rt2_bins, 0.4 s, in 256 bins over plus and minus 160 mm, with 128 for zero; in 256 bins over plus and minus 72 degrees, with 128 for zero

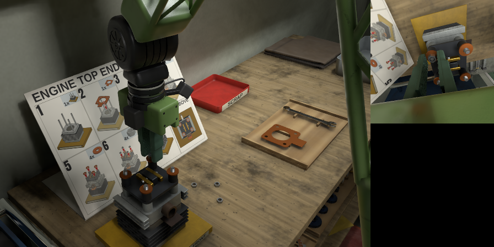R 606 96 172, 0 0 -100, -93 -37 0, 19. Base. Camera 65 285 614, 76 -37 -54, -44 -90 -1

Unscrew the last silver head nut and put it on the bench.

0 128 128 128 128 128 66 208 128 128 128
